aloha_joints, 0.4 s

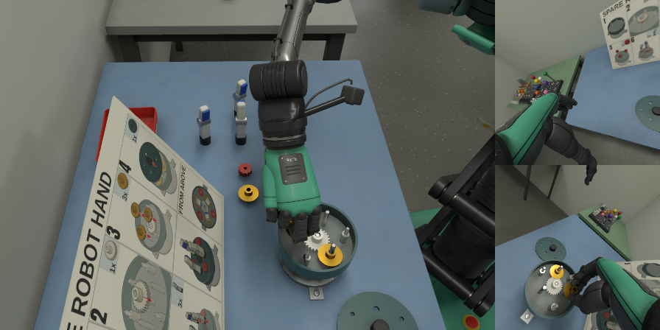R joints 101 60 -89 95 108 -58 -28, 556 -190 119, -2 2 -100, 52 86 0, 8, tips 15 36 124, 23 61 125, 6 56 125, -11 42 56, -22 42 51. L joints 86 49 -51 112 60 -98 50, 542 178 242, 0 0 -100, -100 0 0, 96, tips 15 12 123, 21 -106 124, 4 -106 125, -12 -107 122, -28 -104 102. Torso joints 195. Base. Camera 849 8 686, -42 -46 -78, -75 66 2
[1.505, 0.851, -0.888, 1.953, 1.040, -1.705, 0.867, 1.00, 0.015, 0.012, 0.123, 0.021, -0.106, 0.124, 0.004, -0.106, 0.125, -0.012, -0.107, 0.122, -0.028, -0.104, 0.102, 1.755, 1.041, -1.555, 1.665, 1.885, -1.005, -0.483, 0.08, 0.015, 0.036, 0.124, 0.023, 0.061, 0.125, 0.006, 0.056, 0.125, -0.011, 0.042, 0.056, -0.022, 0.042, 0.051, 0.195, 0.000, 0.000, 0.000]

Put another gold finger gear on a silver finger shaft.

[1.504, 0.851, -0.888, 1.954, 1.040, -1.705, 0.868, 1.00, 0.015, 0.012, 0.123, 0.021, -0.106, 0.124, 0.004, -0.106, 0.125, -0.012, -0.107, 0.122, -0.028, -0.104, 0.102, 1.716, 1.039, -1.561, 1.661, 1.870, -0.970, -0.498, 0.00, 0.013, 0.043, 0.122, 0.023, 0.057, 0.124, 0.006, 0.053, 0.123, -0.011, 0.042, 0.056, -0.022, 0.042, 0.051, 0.195, 0.000, 0.000, 0.000]
